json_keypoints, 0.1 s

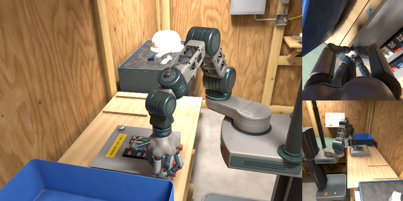R 361 315 92, 0 0 -100, -16 -99 0, 23, tips 0 -21 157, 21 0 157, 0 21 157, -22 0 157. Base. Camera 202 931 704, 26 -84 -47, -96 -26 -6
{"arm": {"points": [360.7, 316.0, 211.8, 364.3, 336.9, 91.7, 357.6, 294.0, 91.9], "thumb": [0.0, -21.1, 156.6], "index": [20.7, 0.0, 157.1], "middle": [0.0, 21.4, 156.8], "ring": [-21.6, 0.0, 156.9]}, "base": [0.0, 0.0, 0.000]}

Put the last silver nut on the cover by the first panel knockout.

{"arm": {"points": [360.7, 316.0, 214.7, 362.8, 329.7, 94.7, 359.2, 301.4, 94.8], "thumb": [0.0, -17.6, 155.1], "index": [13.2, -0.5, 153.6], "middle": [0.0, 13.9, 153.3], "ring": [-14.1, -0.5, 153.4]}}
